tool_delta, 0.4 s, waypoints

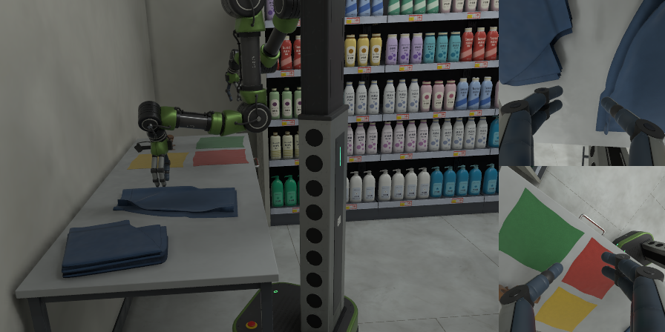R -96 370 2489, 8 99 -7, 68 -11 -73, 56, tips 0 -37 145, 12 36 146, -12 36 146. L -313 479 1429, 2 100 -9, 9 8 99, 56, tips 0 37 145, 12 -36 147, -12 -36 147. Base. Camera 1452, -1 30 95, 100 4 0

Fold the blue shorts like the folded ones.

R500502499500500500499t500500500i500500500m500500500 L499499500500500500499t500500500i500500500m500500500 B443525621
